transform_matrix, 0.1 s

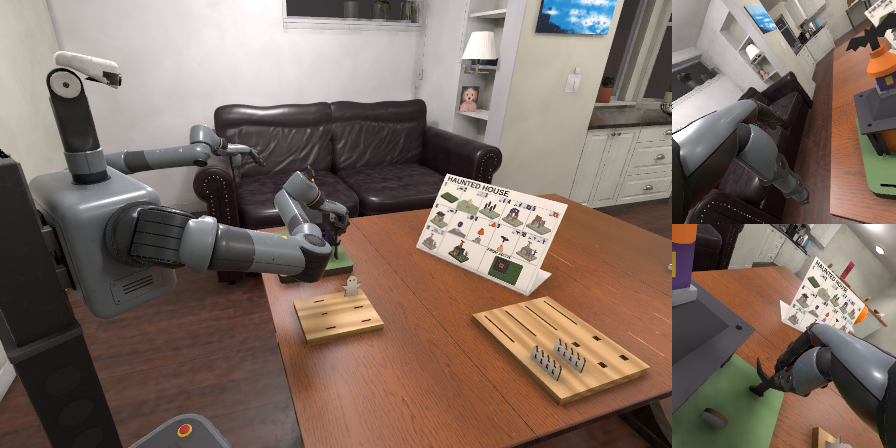R 681 -100 133, 10 -4 -99, 88 -46 11, 0, tips 17 39 123, 24 55 125, 6 54 124, -14 43 56. L 628 289 272, 34 0 -94, -94 0 -34, 96, tips 17 13 122, 29 -106 123, 6 -107 125, -18 -107 121. Base. Camera -152 -847 673, 68 61 -42, 67 -74 1
right matrix: 0.459 0.882 0.104 0.681 0.888 -0.458 -0.038 -0.100 0.014 0.110 -0.994 0.133; gripper: 0.000; thumb: 0.017 0.039 0.123; index: 0.024 0.055 0.125; middle: 0.006 0.054 0.124; ring: -0.014 0.043 0.056
left matrix: -0.005 -0.939 0.343 0.628 -1.000 0.005 -0.002 0.289 0.000 -0.343 -0.939 0.272; gripper: 0.096; thumb: 0.017 0.013 0.122; index: 0.029 -0.106 0.123; middle: 0.006 -0.107 0.125; ring: -0.018 -0.107 0.121
base: 0.000 0.000 0.000

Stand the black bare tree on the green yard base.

right matrix: 0.459 0.882 0.104 0.682 0.888 -0.458 -0.039 -0.100 0.013 0.110 -0.994 0.128; thumb: 0.023 0.073 0.106; index: 0.022 0.035 0.116; middle: 0.006 0.038 0.115; ring: -0.013 0.042 0.056
